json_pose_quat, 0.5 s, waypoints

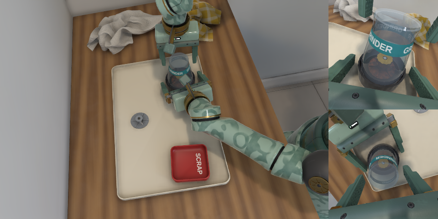R 567 -105 123, 0 0 -100, 100 10 0, 78. L 562 -93 36, 35 -86 -37, -93 -37 0, 110. Base. Camera 507 467 766, 12 -52 -84, -99 -7 -9
{"right": {"position": [0.567, -0.105, 0.123], "rotation": [0.001, 0.671, 0.741, -0.002], "gripper": 0.078}, "left": {"position": [0.562, -0.093, 0.036], "rotation": [0.313, 0.686, -0.464, 0.465], "gripper": 0.110}, "base": [0.000, 0.000, 0.000]}

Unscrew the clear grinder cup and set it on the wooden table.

{"right": {"position": [0.566, -0.104, 0.115], "rotation": [0.001, 0.683, 0.730, -0.001]}, "left": {"position": [0.565, -0.099, 0.034], "rotation": [0.314, 0.685, -0.464, 0.465]}}
